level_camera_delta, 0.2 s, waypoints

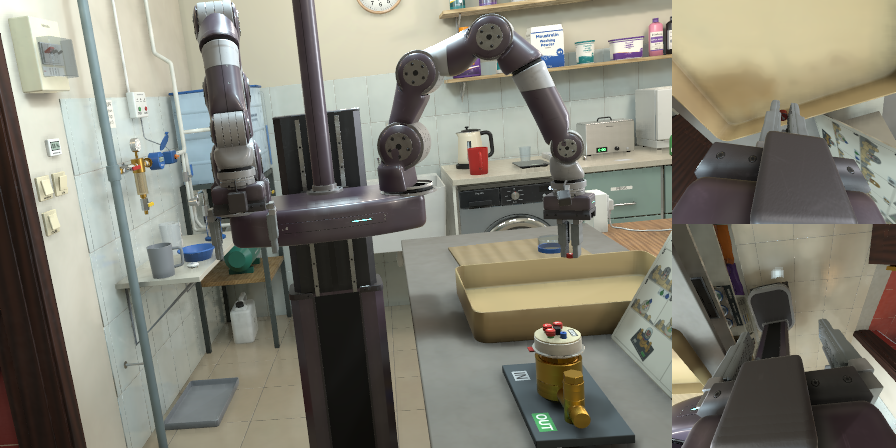R -198 261 1153, 0 100 0, -100 0 -4, 94. L 462 375 1301, 0 100 0, 81 0 -59, 14. Base. Camera 1394, -2 20 98, 99 11 0

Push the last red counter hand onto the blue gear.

R500500501500500500500 L487499484500514500493 B500500500
